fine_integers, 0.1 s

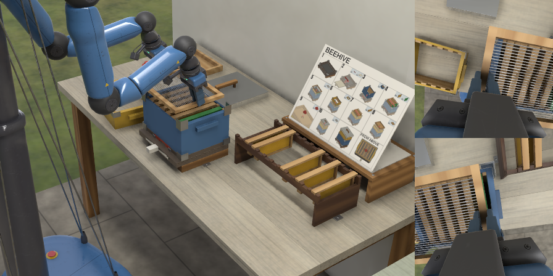R 473 -300 252, 25 -5 -97, -26 -97 -2, 16. L 537 -61 253, 26 -5 -96, -26 -96 -2, 16. Base. Camera -1025 -1600 1381, 64 54 -54, 65 -76 1
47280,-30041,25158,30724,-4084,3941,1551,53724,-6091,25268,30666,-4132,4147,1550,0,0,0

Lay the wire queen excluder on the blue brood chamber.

47090,-32704,25209,30641,-4024,3855,26,53280,-8695,25319,30547,-4121,4142,0,-4,13,2
